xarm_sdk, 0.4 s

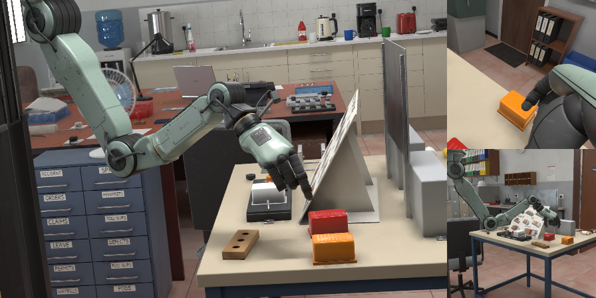R 677 -330 134, 39 14 -91, 32 -95 0, 51, tips 19 8 149, 19 104 150, 8 53 90, -13 49 80. Base. Camera 656 -1916 557, -8 98 -20, 99 7 -9
arm.set_servo_cartesian([677.0, -330.1, 133.8, -179.8, -24.6, 18.7])
arm.set_gripper_position(374)
arm.move_thumb(19.5, 8.4, 148.8)
arm.move_index(19.2, 103.7, 149.9)
arm.move_middle(7.8, 52.6, 89.6)
arm.move_ring(-13.5, 48.5, 79.9)
base.move(0.0, 0.0, 0.0)

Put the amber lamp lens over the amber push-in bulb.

arm.set_servo_cartesian([713.3, -389.9, 132.2, -179.9, -30.4, 2.7])
arm.set_gripper_position(376)
arm.move_thumb(19.4, 8.3, 148.8)
arm.move_index(19.2, 103.9, 149.9)
arm.move_middle(7.8, 52.5, 89.6)
arm.move_ring(-13.5, 47.8, 79.8)
